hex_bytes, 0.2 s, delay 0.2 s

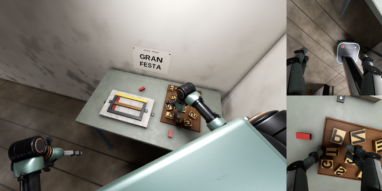R 208 724 380, -1 100 0, 2 0 100, 58, tips 0 -38 146, 12 37 146, -12 36 146. L -383 674 97, 0 100 0, 91 0 40, 126, tips 0 75 145, 12 -74 147, -12 -74 147. Base. Camera 1676, 0 81 58, 100 0 0

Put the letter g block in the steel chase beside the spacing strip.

7FE7FC7FE8008008008A38008008008008008008008008007FC8007FF8008008000008008008008008008008008008007647577B1
